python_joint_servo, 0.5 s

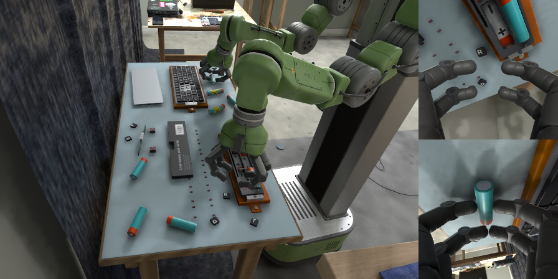R joints -11 -24 51 81 21 -133 62, 440 -245 13, 9 -44 -89, 98 -13 17, 17, tips 18 -20 131, 18 13 131, -18 8 131, -18 -8 131. L joints 14 5 52 56 46 -136 -4, 557 342 70, 8 10 -99, -78 62 0, 27, tips 18 22 131, 18 -21 131, -18 -21 131, -18 21 131. Torso joints 698. Base. Camera 752 719 522, -25 -73 -63, -96 27 7
right.servo_j([-0.188, -0.427, 0.897, 1.417, 0.370, -2.328, 1.076])
right.gripper.move(0.017)
right.move_thumb(0.018, -0.020, 0.131)
right.move_index(0.018, 0.013, 0.131)
right.move_middle(-0.018, 0.008, 0.131)
right.move_ring(-0.018, -0.008, 0.131)
left.servo_j([0.253, 0.086, 0.903, 0.983, 0.807, -2.375, -0.062])
left.gripper.move(0.027)
left.move_thumb(0.018, 0.022, 0.131)
left.move_index(0.018, -0.021, 0.131)
left.move_middle(-0.018, -0.021, 0.131)
left.move_ring(-0.018, 0.021, 0.131)
torso.move(0.698)
base.move(0.000, 0.000, 0.000)

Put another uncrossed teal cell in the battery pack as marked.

right.servo_j([-0.188, -0.427, 0.896, 1.417, 0.370, -2.327, 1.075])
right.gripper.move(0.000)
right.move_thumb(0.018, -0.012, 0.129)
right.move_index(0.018, 0.007, 0.128)
right.move_middle(-0.018, 0.001, 0.127)
right.move_ring(-0.018, -0.002, 0.127)
left.servo_j([0.257, 0.147, 0.798, 1.040, 0.736, -2.264, -0.393])
